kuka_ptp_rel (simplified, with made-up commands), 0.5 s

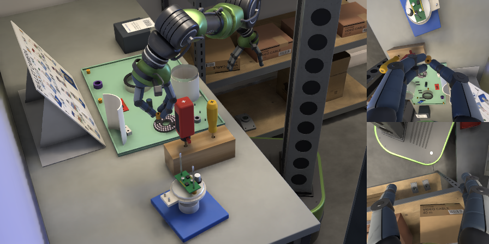R joints 20 -11 38 -22 -58 -30, 116 -245 656, 6 15 -99, 91 40 12, 126, tips 0 -75 146, 12 74 147, -12 74 147. L joints 67 17 97 29 -90 135, 322 674 1114, -4 -3 -100, 96 27 -5, 4, tips 0 12 145, 12 -12 147, -12 -7 146. Torso joints 839. Base. Camera 106 1667 1902, 12 -77 -63, -99 -12 -4

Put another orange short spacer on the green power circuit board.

R: PTP_REL {A1 0.17, A2 0.08, A3 -0.13, A4 -0.09, A5 0.06, A6 -0.10}
L: PTP_REL {A1 4.70, A2 1.70, A3 -8.90, A4 -2.42, A5 9.03, A6 2.13}
L: GRIP(0.0)
